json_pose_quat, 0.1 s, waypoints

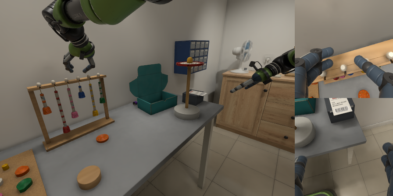R 330 -440 168, 70 -13 -70, -19 -98 0, 126, tips 0 -75 146, 12 74 147, -12 74 147. L 827 207 317, 71 1 -71, -28 -92 -29, 35, tips 0 27 145, 12 -26 147, -12 -26 146. Base. Camera 171 430 396, 67 -66 -35, -71 -70 -4
{"right": {"position": [0.330, -0.440, 0.168], "rotation": [0.036, 0.919, -0.088, 0.383], "gripper": 0.126, "thumb": [0.000, -0.075, 0.146], "index": [0.012, 0.074, 0.147], "middle": [-0.012, 0.074, 0.147]}, "left": {"position": [0.827, 0.207, 0.317], "rotation": [0.082, -0.905, 0.188, -0.373], "gripper": 0.035, "thumb": [0.000, 0.027, 0.145], "index": [0.012, -0.026, 0.147], "middle": [-0.012, -0.026, 0.146]}, "base": [0.000, 0.000, 0.000]}

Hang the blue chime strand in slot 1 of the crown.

{"right": {"position": [0.329, -0.440, 0.168]}, "left": {"position": [0.823, 0.214, 0.295], "rotation": [0.083, -0.904, 0.190, -0.374], "gripper": 0.024, "thumb": [0.000, 0.021, 0.145], "index": [0.012, -0.021, 0.147], "middle": [-0.012, -0.021, 0.146]}}
